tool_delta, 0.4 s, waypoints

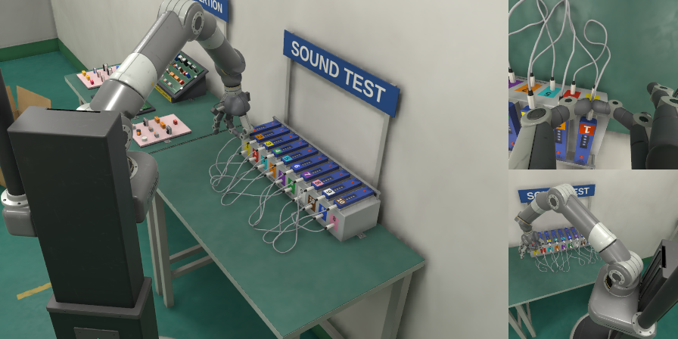R -42 995 1661, 10 99 -3, -64 8 77, 0, tips 0 -15 159, 30 100 173, 0 8 160, -30 100 173. Base. Camera 1912, 1 57 82, 100 -1 0

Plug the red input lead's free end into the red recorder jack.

R501500499500500500505t500496500i500500500m500504500r500500500 B500500500
